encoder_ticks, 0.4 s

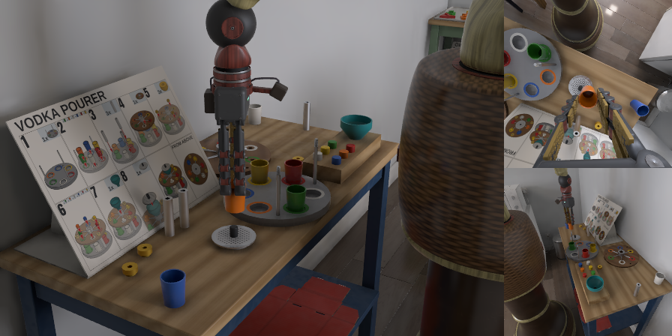R joints -28 20 43 95 1 21 9, 458 235 966, 0 1 -100, -31 95 1, 40. Torso joints 415. Camera 37 1176 1448, 35 -84 -41, -93 -38 -1
1725,2280,2541,3134,2064,2282,2153,40,415

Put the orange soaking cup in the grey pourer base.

1851,2209,2548,3206,2046,2278,2061,37,415
